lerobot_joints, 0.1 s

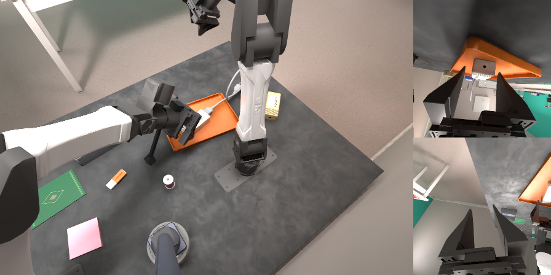R joints -23 19 66 83 55 -111, 460 -398 207, 37 47 -80, -92 6 -39, 45. L joints 66 33 90 13 80 -10, 256 -201 35, 12 -69 -72, 98 17 -1, 68. Camera -104 -39 630, 43 -30 -85, -57 -82 0
{"right_j1.pos": -22.8, "right_j2.pos": 18.8, "right_j3.pos": 66.4, "right_j4.pos": 83.4, "right_j5.pos": 54.7, "right_j6.pos": -111.5, "right_grip.pos": 59, "left_j1.pos": 66.4, "left_j2.pos": 33.2, "left_j3.pos": 90.1, "left_j4.pos": 13.2, "left_j5.pos": 80.4, "left_j6.pos": -9.6, "left_grip.pos": 90}

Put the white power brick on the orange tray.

{"right_j1.pos": -22.8, "right_j2.pos": 18.8, "right_j3.pos": 66.4, "right_j4.pos": 83.4, "right_j5.pos": 54.7, "right_j6.pos": -111.5, "right_grip.pos": 59, "left_j1.pos": 66.4, "left_j2.pos": 28.2, "left_j3.pos": 89.0, "left_j4.pos": 17.3, "left_j5.pos": 80.3, "left_j6.pos": -9.6, "left_grip.pos": 90}
